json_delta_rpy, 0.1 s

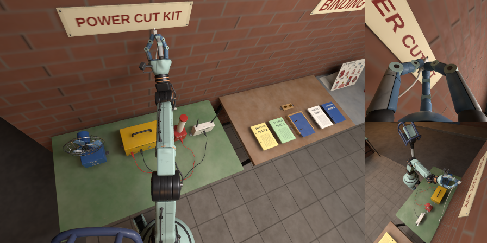R 668 -238 755, 80 -16 58, -46 -79 41, 4, tips 0 -14 145, 3 2 141, -11 6 145. Base. Camera 86 36 1256, 35 -35 -87, -45 -88 17

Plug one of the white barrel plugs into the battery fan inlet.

{"arm": {"position": {"x": -1.2, "y": -1.7, "z": 6.2}, "grip": 0.02, "thumb": {"thumb_x": 0.0, "thumb_y": -2.5, "thumb_z": 2.0}, "index": {"index_x": 3.0, "index_y": 1.5, "index_z": 1.5}, "middle": {"middle_x": -3.0, "middle_y": 2.5, "middle_z": 3.5}}}
